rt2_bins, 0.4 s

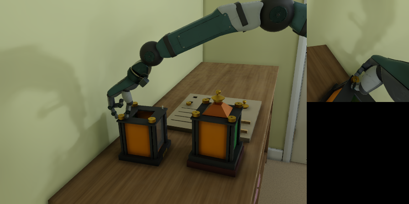R 714 -420 952, 1 -1 -100, 83 -55 2, 8, tips 11 30 124, 17 62 125, 6 44 69. Base. Camera 910 432 1353, -32 -87 -38, -93 37 -6

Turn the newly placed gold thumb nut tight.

0 128 128 128 128 128 128 215 128 114 131 126 143 131 128 128 128 128 128 128
